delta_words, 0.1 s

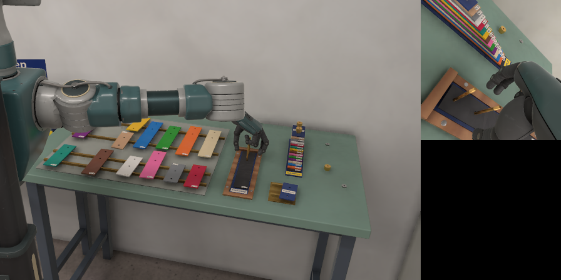R 160 719 1273, -1 100 -6, 98 0 -19, 62, tips 15 8 125, 23 86 125, 6 85 126, -10 40 66, -21 39 60. Base. Camera 768, 2 48 88, 100 -4 0

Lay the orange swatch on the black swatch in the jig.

R left 1 up 15 tipaway 0 open 1t500500500i500500500m500500500r500500500l501500500 B500500500
